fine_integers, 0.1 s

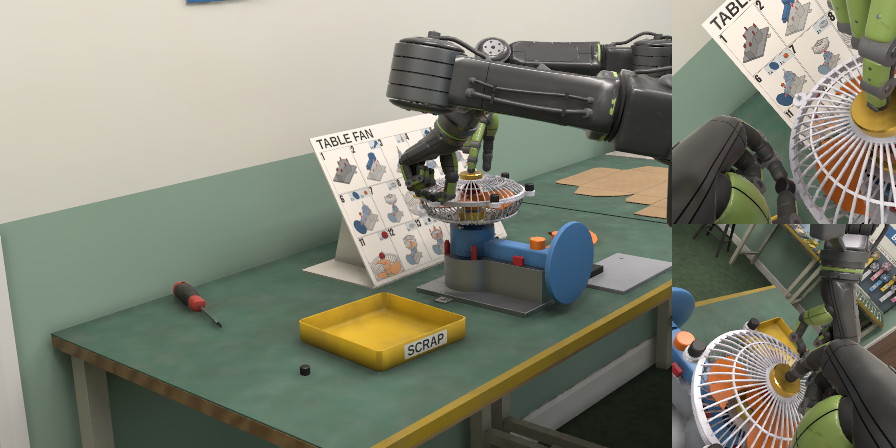R 530 -46 216, -5 17 -98, -31 93 18, 55, tips 15 -1 124, 15 94 126, 7 44 74, -10 40 66, -21 40 59. L 520 104 177, 1 -1 -100, -100 4 -1, 3, tips 18 -34 106, 18 -58 108, 7 -45 63, -10 -43 56, -22 -41 51. Base. Camera -454 1348 557, 67 -70 -25, -73 -68 -5
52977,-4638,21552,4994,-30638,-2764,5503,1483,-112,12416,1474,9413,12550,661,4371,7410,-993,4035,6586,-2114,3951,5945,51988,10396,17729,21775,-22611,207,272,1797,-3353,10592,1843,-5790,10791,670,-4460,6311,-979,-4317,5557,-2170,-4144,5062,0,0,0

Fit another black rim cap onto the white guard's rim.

53080,-4875,20281,5005,-30677,-2103,4029,1478,-101,12419,1595,8065,12694,663,4389,7357,-1004,4107,6510,-2083,3955,5949,52013,10436,17647,21750,-22586,90,591,1797,-2998,10601,1842,-6091,10798,671,-4462,6303,-999,-4259,5610,-2135,-4145,5069,2,-1,-5
